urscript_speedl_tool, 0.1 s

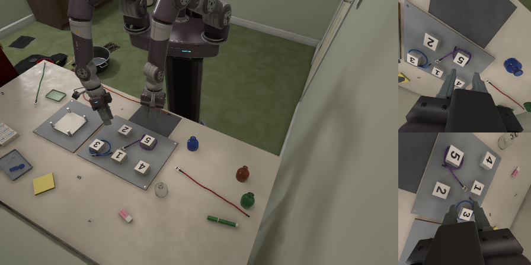R -356 800 679, 22 93 -31, 14 -34 -93, 40. L -168 794 697, -12 98 -16, 99 10 -12, 40. Base. Camera 956, 4 79 61, 100 -5 0

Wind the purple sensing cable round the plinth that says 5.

halt
